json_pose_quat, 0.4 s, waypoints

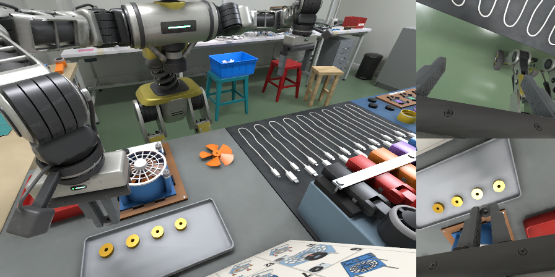R 540 -318 913, -1 0 -100, -25 -97 0, 15. L 266 381 972, 0 0 -100, 0 -100 0, 110. Base. Camera 789 -259 1223, -70 38 -60, 47 88 0
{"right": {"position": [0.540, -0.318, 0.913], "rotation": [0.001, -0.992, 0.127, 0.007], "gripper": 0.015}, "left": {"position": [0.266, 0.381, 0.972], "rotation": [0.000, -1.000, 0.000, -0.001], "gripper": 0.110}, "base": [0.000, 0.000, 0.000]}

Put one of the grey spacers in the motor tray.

{"right": {"position": [0.566, -0.325, 0.833], "rotation": [-0.002, -0.993, 0.118, 0.000], "gripper": 0.000}, "left": {"position": [0.265, 0.381, 0.971]}, "base": [-0.001, 0.000, 0.000]}
